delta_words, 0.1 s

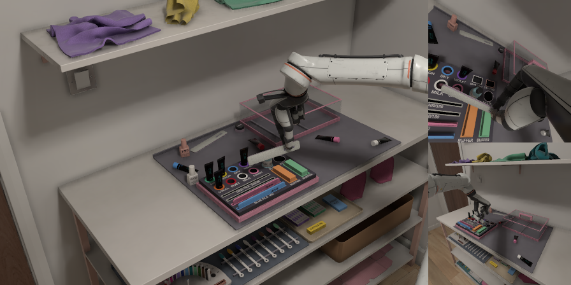R 191 793 1278, 15 98 -13, -22 16 96, 0, tips 21 53 176, 24 72 178, 9 64 89, -15 61 80, -31 59 72. Base. Camera 931, -2 52 85, 100 5 0

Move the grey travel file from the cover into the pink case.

R left 46 down 13 near 38 tipaway 9 ccw 11 tipleft 3t502515495i502485495m500500500r500500500l501500500 B500500500
